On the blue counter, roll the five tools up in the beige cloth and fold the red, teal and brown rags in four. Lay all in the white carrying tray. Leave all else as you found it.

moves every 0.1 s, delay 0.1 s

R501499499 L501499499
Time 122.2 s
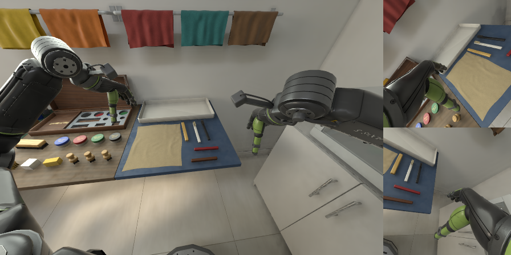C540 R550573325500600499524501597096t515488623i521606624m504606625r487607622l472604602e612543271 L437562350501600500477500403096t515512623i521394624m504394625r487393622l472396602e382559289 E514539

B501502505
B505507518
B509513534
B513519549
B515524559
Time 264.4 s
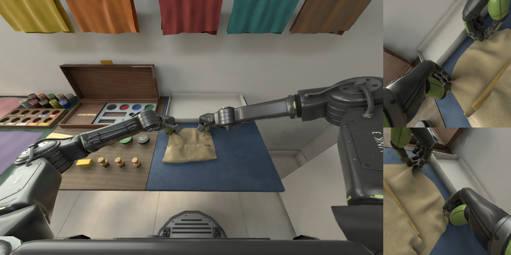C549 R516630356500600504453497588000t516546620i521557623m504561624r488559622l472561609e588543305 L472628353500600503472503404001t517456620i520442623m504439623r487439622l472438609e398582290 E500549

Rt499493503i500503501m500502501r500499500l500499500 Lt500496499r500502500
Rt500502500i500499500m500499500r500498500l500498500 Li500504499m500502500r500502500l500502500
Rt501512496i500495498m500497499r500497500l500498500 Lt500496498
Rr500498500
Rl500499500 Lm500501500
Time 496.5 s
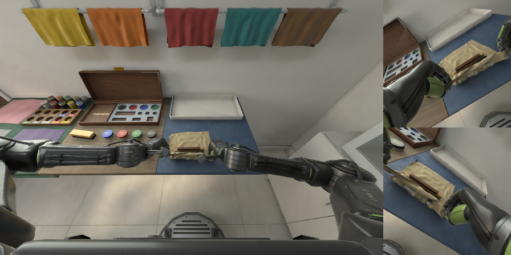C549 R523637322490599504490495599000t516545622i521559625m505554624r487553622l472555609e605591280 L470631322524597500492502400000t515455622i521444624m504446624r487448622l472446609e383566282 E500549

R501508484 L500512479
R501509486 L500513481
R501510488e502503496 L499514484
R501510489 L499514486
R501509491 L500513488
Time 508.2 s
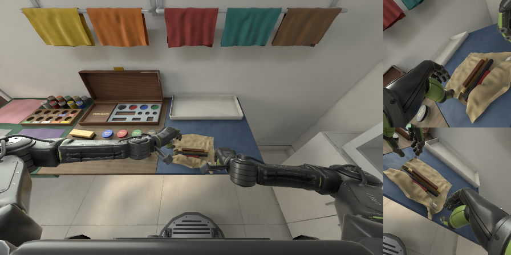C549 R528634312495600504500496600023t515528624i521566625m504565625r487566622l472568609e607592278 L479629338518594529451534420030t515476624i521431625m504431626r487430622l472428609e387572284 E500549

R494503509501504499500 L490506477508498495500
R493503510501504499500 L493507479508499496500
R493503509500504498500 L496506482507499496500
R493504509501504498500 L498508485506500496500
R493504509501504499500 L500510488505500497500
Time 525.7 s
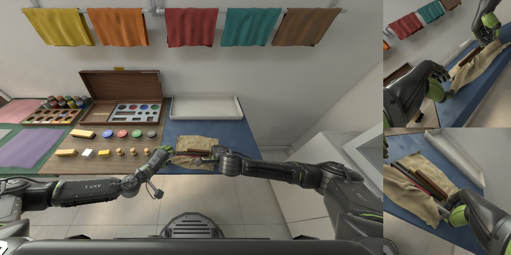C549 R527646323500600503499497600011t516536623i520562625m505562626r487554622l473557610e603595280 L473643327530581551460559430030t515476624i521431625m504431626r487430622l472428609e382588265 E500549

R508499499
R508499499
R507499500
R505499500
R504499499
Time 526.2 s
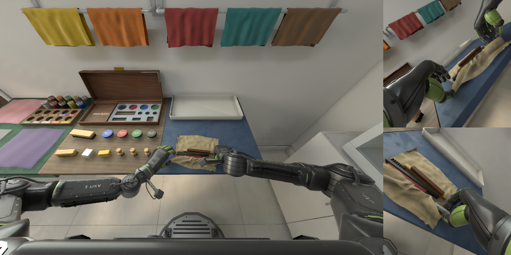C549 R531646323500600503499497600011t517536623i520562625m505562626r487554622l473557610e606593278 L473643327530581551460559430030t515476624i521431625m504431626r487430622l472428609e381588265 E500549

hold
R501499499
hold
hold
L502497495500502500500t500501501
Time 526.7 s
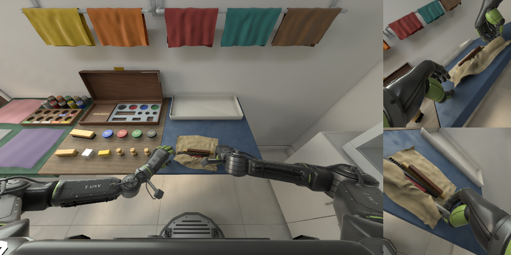C549 R532646323500600503499497600011t517536623i520562625m505562626r487554622l473557610e607593277 L473643327530581551460559430030t515476624i521431625m504431626r487430622l472428609e381588265 E500549

L504495491500503500500
L506493489500504500500
L507494488500505500500t500499500
L510497488501506500500t500499499
L513499489501506500500
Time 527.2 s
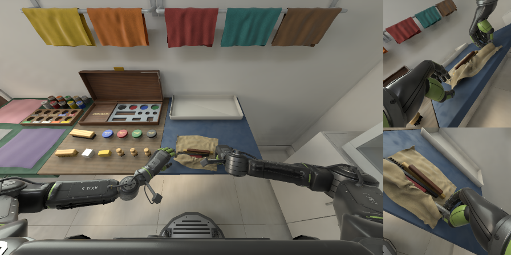C549 R532646323500600503499497600011t517536623i520562625m505562626r487554622l473557610e607593277 L476641322533581549455559433031t515477625i521431625m504431626r487430622l472428609e380587264 E500549

L514500492500505500500
L514500494500503500500
L513499499500502500500
L512499504
L511499510e509502513
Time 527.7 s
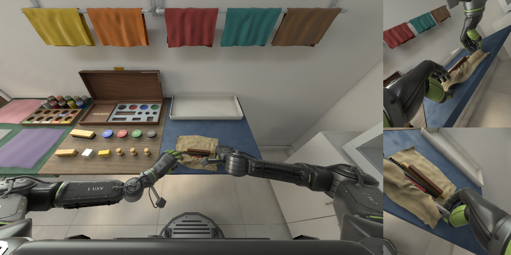C549 R532646323500600503499497600011t517536623i520562625m505562626r487554622l473557610e607593277 L483641319536581547451559436030t515476624i521431625m504431626r487430622l472428609e383590266 E500549

L509499512e508501513
L507499510
L504499507t500496500i500504500m500505500r500505500l500505500
hold
L500499499t500496500i500504500m500505500r500505500l500505500
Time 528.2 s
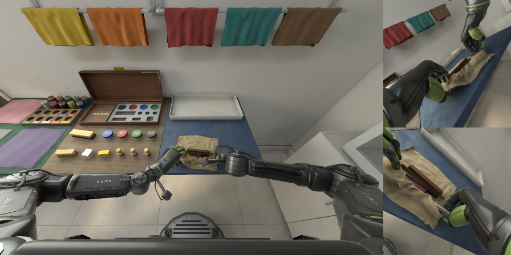C549 R532646322500600503499497600011t517536623i520562625m505562626r487554622l473557610e607593277 L487641325536581546451559436026t515474624i521433625m504434626r487433622l472431609e387591272 E500549

L499500497t500499500i499500500m500501500r500505500l500505500
L498500496t501490498i500505499m500503499r500505500l500505500
L497500496t502477492i500512496m500507497r500504500l501504500
L498500497t504468486i500518494m500510496
L499500497m500508497r500503500l500503500
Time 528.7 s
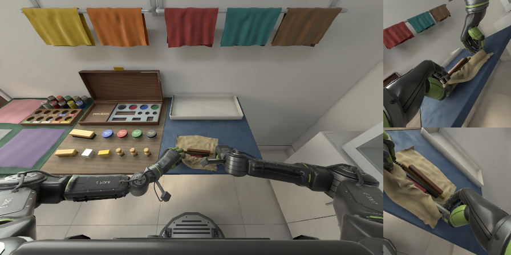C549 R532646323500600503499497600011t517536623i520562625m505562626r487554622l473557610e607593277 L486642323536581547451559436000t516457620i521443623m504441624r487440622l472438609e386591271 E500549

L499500497t502484492i499511496m500505498
L499500498t502485493i498513495m500504499r500503500l500503500
Lt502484492m501504499r500503500l500503500
Lt503484492i499515495m501505499
Lt503483492m501506499r500502500l500502500
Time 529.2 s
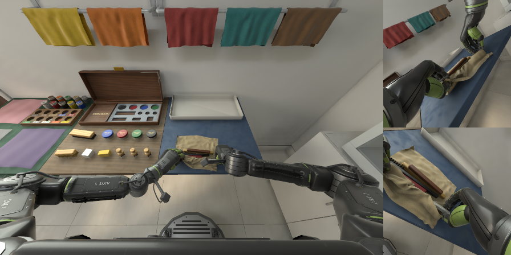C549 R532646323500600503499497600011t517536623i520562625m505562626r487554622l473557610e607593277 L486642323536581546451559436000t516452618i520442624m504445623r487444622l472443610e386591270 E500549

Li500516494m500506498r500502500l500502500
L499499498t503481490i500517493m500507497r500502500l500502500
Li499518493r500502500l500502500
Lr500502500
Lm500507497l500501500
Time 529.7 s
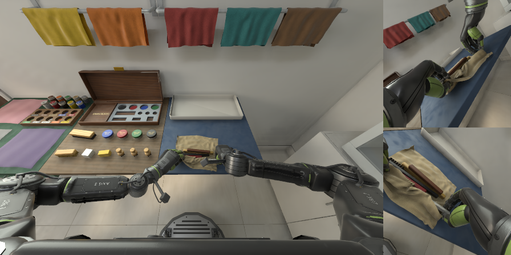C549 R532646323500600503499497600011t517536623i520562625m505562626r487554622l473557610e607593277 L485642323536581547451559436000t516452619i521442625m504447623r487447622l472446610e386591270 E500549

Lt503481490i500519493
Lt503480490r500501500l500501500
Lm501507497
Lt502479489i497520492m501507497r500502500l501502500
hold
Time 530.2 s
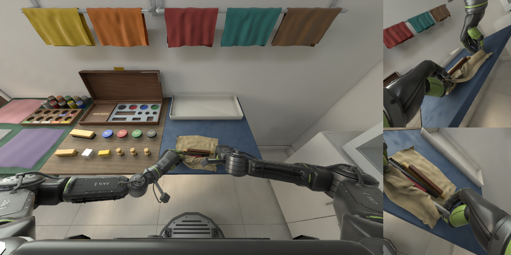C549 R532646323500600503499497600011t517536623i520562625m505562626r487554622l473557610e607593277 L485642323536581546451559436000t517452620i523442626m504449623r487449622l472447610e386591270 E500549

hold
Lt504478488i502521491l500501500
hold
hold
Lm501507497r500501500
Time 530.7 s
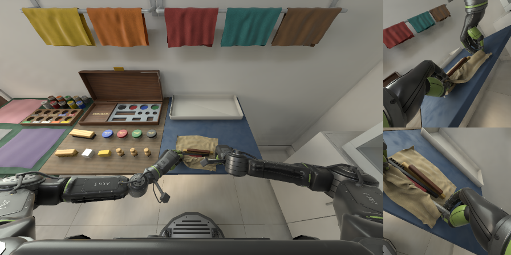C549 R532646323500600503499497600011t517536623i520562625m505562626r487554622l473557610e607593277 L485642323536581547451559436000t516452620i518442626m504449624r487451622l473449610e386591270 E500549

hold
hold
hold
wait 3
L499497498
L498495497
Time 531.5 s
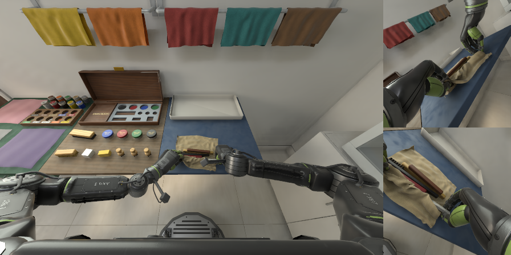C549 R532646323500600503499497600011t517536623i520562625m505562626r487554622l473557610e607593277 L485642323536581546451559436000t516452620i518442626m504449624r487451622l473449610e386591270 E500549

L496494496
L495495496
L495497496
L495499495
L494499494
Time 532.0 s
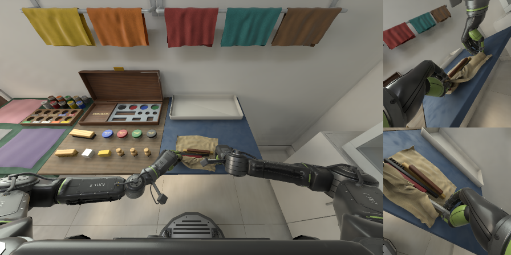C549 R532646323500600503499497600011t517536623i520562625m505562626r487554622l473557610e607593277 L484640321536581547451559436000t516452620i518442626m504449624r487451622l473449610e384590268 E500549

L493499494
L492499495i502522491
L492499495l500501500
L493499496
L494499497m501508496
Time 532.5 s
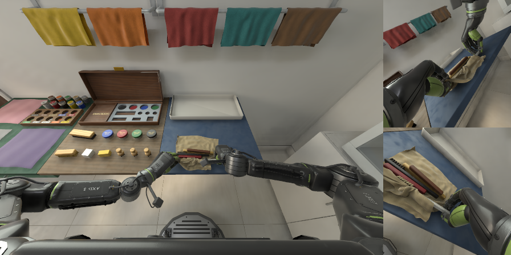C549 R532646322500600503499497600011t517536623i521562625m505562626r487554622l473557610e607593278 L480640318537581546451559436000t517451620i520441626m504449624r487451622l472449610e381588265 E500549

Lt502478487
hold
Lr500501500
hold
hold
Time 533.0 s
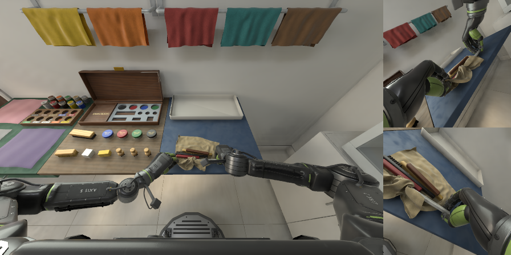C549 R532646323500600503499497600011t516536623i520562625m505562626r487554622l473557610e607592277 L479640318536581547451559436000t517451621i520441626m504450624r487452622l472450610e380587264 E500549

hold
hold
hold
hold
hold
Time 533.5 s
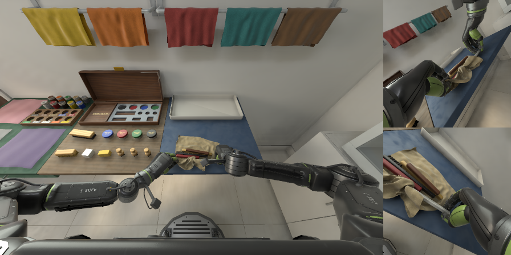C549 R532646323500600503499497600011t516536623i520562625m505562626r487554622l473557610e607592277 L479640318536581547451559436000t517451621i520441626m504450624r487452622l472450610e380587264 E500549

hold
hold
hold
hold
hold
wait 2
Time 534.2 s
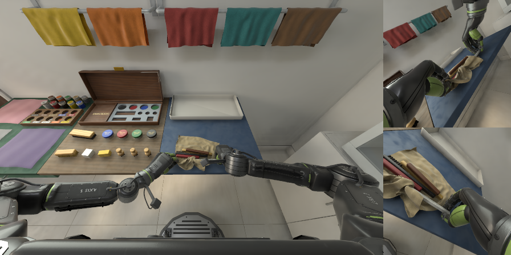C549 R532646323500600503499497600011t516536623i520562625m505562626r487554622l473557610e607592277 L479640318536581547451559436000t517451621i520441626m504450624r487452622l472450610e380587264 E500549

hold
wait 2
Rm500487494l500499500
hold
R501499499 L499499499
R502499499 L498500499
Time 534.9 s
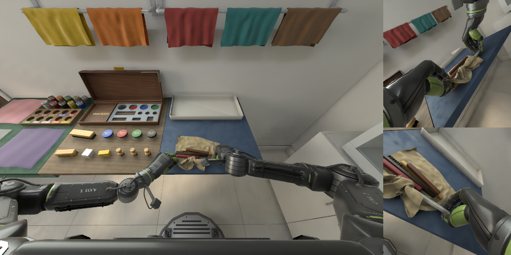C549 R532646323500600503499497600011t516536623i520562625m504562626r487554622l473556610e607593277 L479640318536581547451559436000t517451621i520441626m504450624r487452622l472450610e380587264 E500549

R504498499 L498500499
R505498500 L497500499
R506498500 L496500500
R506499499 L496501500
R505499499 L496501499
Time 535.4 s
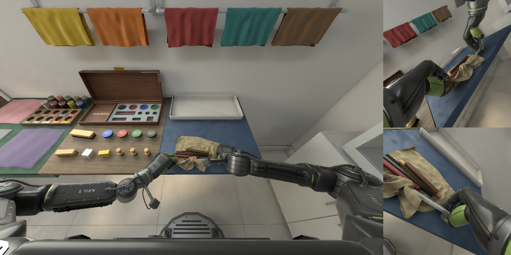C549 R534646323500600503499497600011t516536623i520562625m504562626r487554622l473556610e608591276 L478641318537581547451559436000t517451621i520441626m504450624r487452622l472450610e379587263 E500549

R505499499 L496500499
R505499500 L497500499
R503499499 L498500499
hold
hold
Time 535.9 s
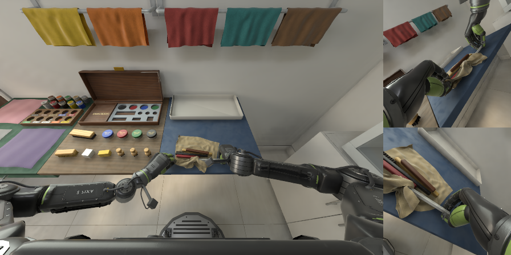C549 R536646323500600503499497600011t516536623i520562625m504562626r487554622l473556610e610590275 L476641318536581547451559436000t517451621i520441626m504450624r487452622l472450610e379586262 E500549

hold
Rt503521489i500483493m500489495r500499500
hold
hold
hold
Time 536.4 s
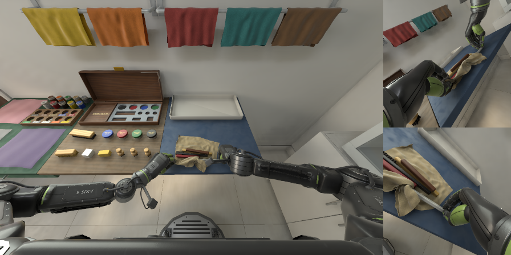C549 R536646323500600503499497600000t517546620i521559625m504561626r487554622l473556610e610590275 L476641318536581547451559436000t517451621i520441626m504450624r487452622l472450610e379586262 E500549

hold
hold
R501501499t502512494i498487495m501493498r500499500l500499500
R501502499500500500500t501507497i498490496m501495499
R501502499t501502500i499493498m500497500
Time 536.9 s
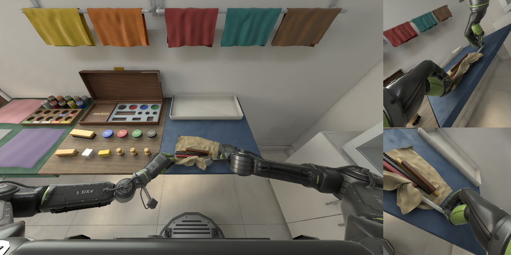C549 R536645323500600504499496600000t516550618i521556624m504556624r487553622l473556610e610590275 L476641318536581547451559436000t517451621i520441626m504450624r487452622l472450610e379586262 E500549

Rt501498502i500495499m500499500
Rt500493503i500498499m500501500
Ri500499499
hold
Ri500498500l500499500
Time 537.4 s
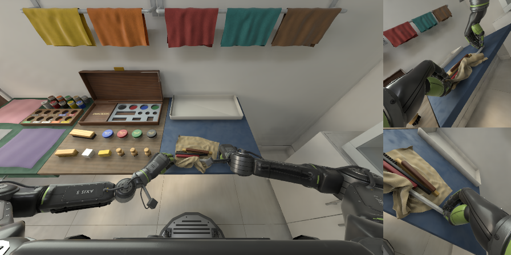C549 R536645323500600504499496600000t515544621i521556624m504555624r487553622l473555610e610590275 L476641318536581547451559436000t517451621i520441626m504450624r487452622l472450610e379586262 E500549

Rt501501500
Rt501503499i500498500m500499500
Rt501504499
R501500499t501505498i500497499
R502500499t501506498m500499500
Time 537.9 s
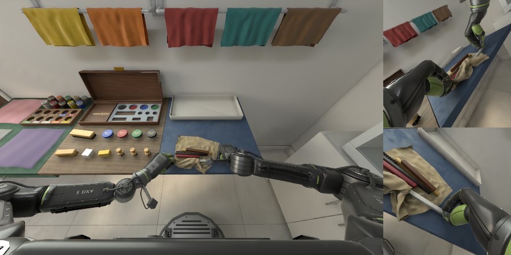C549 R536645323500600504499496600000t515542622i521554624m504555624r487553622l473554610e610590275 L476641318536581547451559436000t517451621i520441626m504450624r487452622l472450610e379586262 E500549

R503500499t501507498i500496499 L499499500
R504500499t501507497i499496498 L498500500
R505500499t501508497i499495498m500499500 Le500497502
R506500499t501509496m500499499 L499500499
R506500500t501506497 L499499499
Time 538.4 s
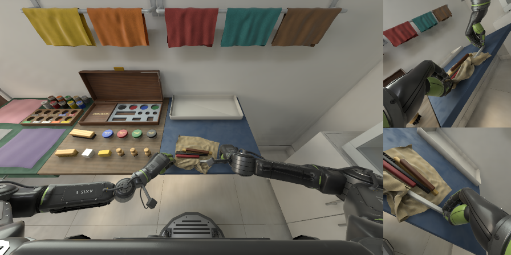C549 R538645323500600504499496600000t515545621i521554624m504554624r487553622l473554610e611590274 L475642318536581547451559436000t517451621i520441626m504450624r487452622l472450610e379586262 E500549

R504500499t501504499i500496499m500499500r500498500l500499500
R503500499t500496503i501498501m500499502 L499499499
R503500499m500498502
Rt500499502i500497501m500497501 L499500499
Rt501506498i499496499m500498499
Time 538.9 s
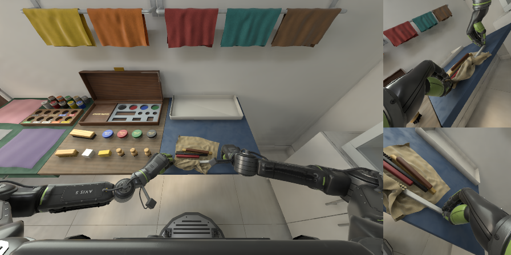C549 R540645323500600504499496600000t515541624i521553625m504553625r487551622l473553610e613589273 L475642318536581547451559436000t517451621i520441626m504450624r487452622l472450610e378586262 E500549

Rt503521491i499489495m500494497
Rt504529486i498484492m500492495
Rt503519493i499489496m500495498r500498500l500499500
R500499499t502507497i497494498m500498499r501500500l500500499
Rt500494502i497502501m500500501r500501500
